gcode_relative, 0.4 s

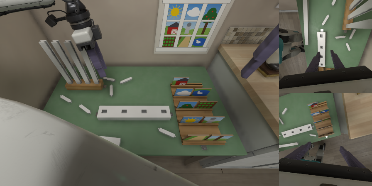R 406 -172 1166, 0 0 -100, 0 -100 0, 128. L 414 317 1006, -4 -19 -98, 82 55 -14, 45. Base. Head 24 53. Camera 138 30 1341, 55 24 -80, 41 -91 0

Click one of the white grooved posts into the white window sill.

T2 G91 G1 X8.9 Y24.7 Z-5.2 A4.3 B-1.2 C-3.9 S45.1
